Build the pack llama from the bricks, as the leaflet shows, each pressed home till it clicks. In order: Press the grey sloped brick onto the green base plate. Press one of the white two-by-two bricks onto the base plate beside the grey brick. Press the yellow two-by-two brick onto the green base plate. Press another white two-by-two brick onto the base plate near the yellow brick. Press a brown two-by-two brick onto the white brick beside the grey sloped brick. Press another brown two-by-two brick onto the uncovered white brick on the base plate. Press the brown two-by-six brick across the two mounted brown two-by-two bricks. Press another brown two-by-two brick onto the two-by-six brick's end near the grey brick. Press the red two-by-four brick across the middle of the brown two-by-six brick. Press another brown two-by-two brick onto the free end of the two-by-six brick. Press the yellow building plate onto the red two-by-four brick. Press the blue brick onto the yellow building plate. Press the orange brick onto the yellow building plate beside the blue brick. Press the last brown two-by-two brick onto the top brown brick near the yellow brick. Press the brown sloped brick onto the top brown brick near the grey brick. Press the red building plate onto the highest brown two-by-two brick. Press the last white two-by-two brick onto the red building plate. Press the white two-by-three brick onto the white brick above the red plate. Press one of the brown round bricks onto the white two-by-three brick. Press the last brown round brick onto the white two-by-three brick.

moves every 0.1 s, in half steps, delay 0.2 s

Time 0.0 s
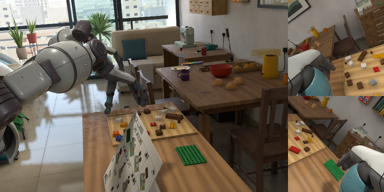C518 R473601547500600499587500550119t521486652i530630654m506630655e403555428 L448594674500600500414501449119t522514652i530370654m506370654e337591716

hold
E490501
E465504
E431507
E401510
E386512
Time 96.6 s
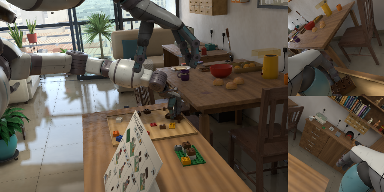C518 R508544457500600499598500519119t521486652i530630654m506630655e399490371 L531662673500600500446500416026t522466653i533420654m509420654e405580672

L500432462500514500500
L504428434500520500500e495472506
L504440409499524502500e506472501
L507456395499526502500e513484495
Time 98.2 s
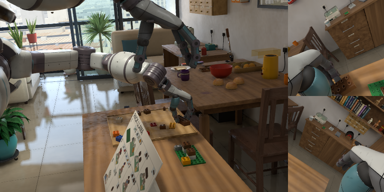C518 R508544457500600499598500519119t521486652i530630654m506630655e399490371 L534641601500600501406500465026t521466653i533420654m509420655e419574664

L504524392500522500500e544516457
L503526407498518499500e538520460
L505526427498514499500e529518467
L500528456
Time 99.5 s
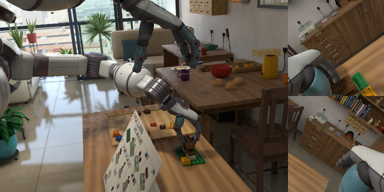C518 R508544457500600499598500519119t521486652i530630654m506630655e399490371 L536650566500600500401500488026t521466653i533420654m509420655e433580650

L504510502
L503512503
L503510503
L501510503
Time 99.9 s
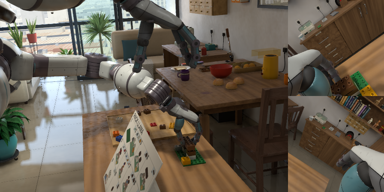C518 R508544457500600499598500519119t521486652i530630654m506630655e399490371 L536652566500600500401500488026t521466653i533420654m509420655e433581649

L499516502500498500500
L499520502
L499524502
L498528504
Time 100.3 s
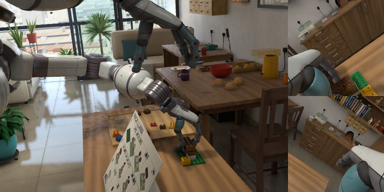C518 R507544457500600499598500519119t521486652i530630654m506630655e399490371 L536653566501600500401501488026t521466653i533420654m509420654e433582649

L502502501500500500500
hold
Lt503474492
hold
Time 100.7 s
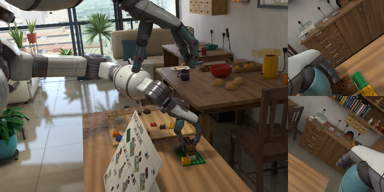C518 R507544457500600499598500519119t521486652i530630654m506630655e399490371 L536653566501600500401501488026t521466653i533420654m509420654e433582649

R500500500
hold
L501504503
L499502502499500502500
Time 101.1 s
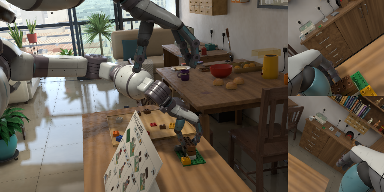C518 R508544457500600499598500519119t521486652i530630654m506630655e399490371 L536653566501600500401501488026t521466653i533420654m509420654e433582649

L499500502
L501500503
L501500503497498501500
L501502503
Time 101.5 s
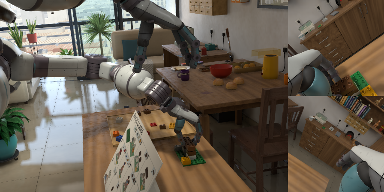C518 R508544457500600499598500519119t521486652i530630654m506630655e399490371 L536653566500600500401500488026t521466653i533420654m509420654e433582649

L500502500499500502500
L500506500
L500508500
L500512500
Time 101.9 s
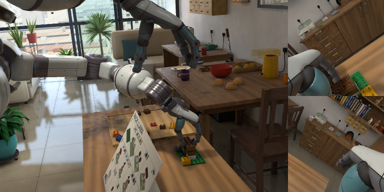C518 R508544457500600499598500519119t521486652i530630654m506630655e399490371 L536653566500600499401499487026t521466653i533420654m509420654e433582649

L497516501
L497520501
L497526501
L497530501
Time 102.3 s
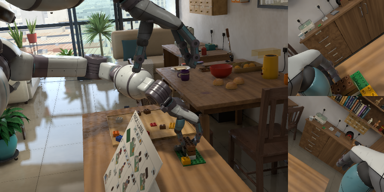C518 R508544457500600499598500519119t521486652i530630654m506630655e399490371 L536653566500600499401500488026t521466653i533420654m509420654e433583649

L497532501
L504502502500500500500
L502502501
hold
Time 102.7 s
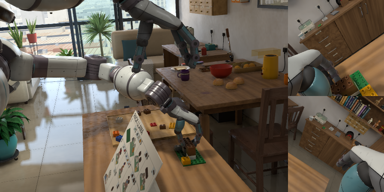C518 R507544457500600499598500519119t521486652i530630654m506630655e399490371 L536654566500600499401500488026t521466653i533420654m509421654e433584649

L498502499
hold
R500502500
L500504500499500502500t503475493i499511497m500513495
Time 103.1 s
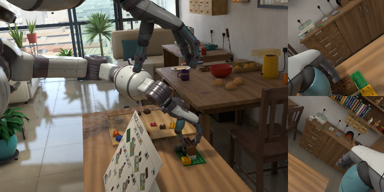C518 R508544457500600499598500519119t521486652i530630654m506630655e399490371 L536654567500600499401500487026t521466653i533420654m509421654e433584649

L498502499t501488497i500506499m500506498
Lt499500500i499500500m499500500
Lt500501500i500499500m499500500
L500502500m500499500
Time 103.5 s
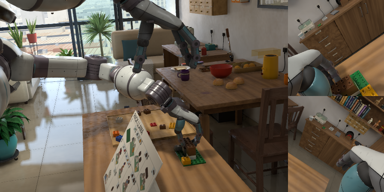C518 R508544457500600499598500519119t521486652i530630654m506630655e399490371 L536654567500600499401500487027t521467653i534419654m509420654e433584649

Lt500500499i500499500
L500500500t500501500i500499500m500498500
L500492500t500505500i500494500m500494500
L500480500t500508500i500491500m500489500
L495460511t500506500i500493500m500492500
L486442526500498500500t500502500e484466526
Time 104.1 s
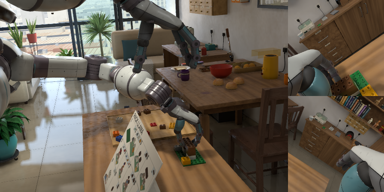C518 R508544457500600499598500519119t521486652i530630654m506630655e399490371 L536653566500600499401499487034t521470653i533416654m509416655e433583649

L474436552500496500500e466460544
L460446576500496500500e447464557
L451464592500496500500e430476565
L450472598500496500500e421478565
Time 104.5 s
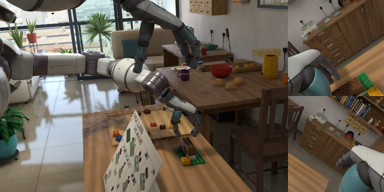C518 R508544457500600499598500519119t521486652i530630654m506630655e399490371 L533643572500600499401500486046t521475653i533409654m509409655e429577655

L448484599501496503500e419484560
L449490600501496503500e417486556
L448496599499494502500e414486553
L448500599500494500500e411486549
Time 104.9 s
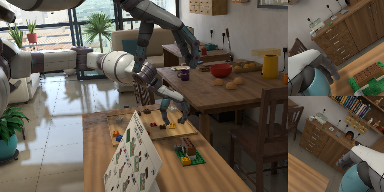C518 R508544457500600499598500519119t521486652i530630654m506630655e399490371 L523636592500600499401500483046t521475653i533409654m509409655e413573668

L448502599500496500500e412490543
L447506601502496501500e412490538
L447508601501494503500e412488534
L449508600499494502500e411486530
